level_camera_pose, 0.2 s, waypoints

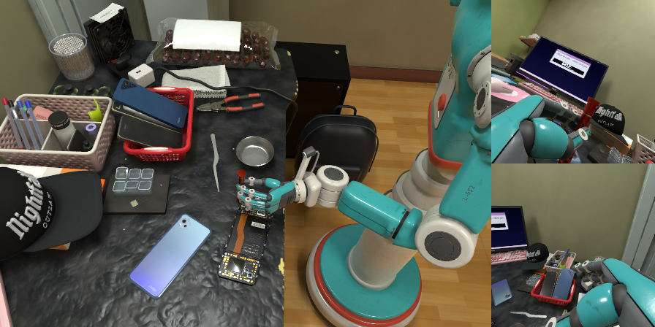R 66 288 687, -17 61 -77, -98 -5 17, 63, tips 10 -8 81, 14 69 82, 3 70 83, -8 70 80, -19 69 68. L 7 538 360, -94 -1 35, 33 26 91, 6, tips 12 -25 81, 13 -42 84, 2 -40 83, -9 -39 81, -14 -26 40. Camera 632, 2 80 60, 100 -2 0
R516572422483561423402495517063t500500500i500500500m500500500r500500500l500500500 L502634340406499535533526591006t500500500i500500500m500500500r500500500l500500500

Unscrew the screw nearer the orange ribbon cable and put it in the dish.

L502634340402499521520526594000t499486494i500511497m500505498r500501500l501500500
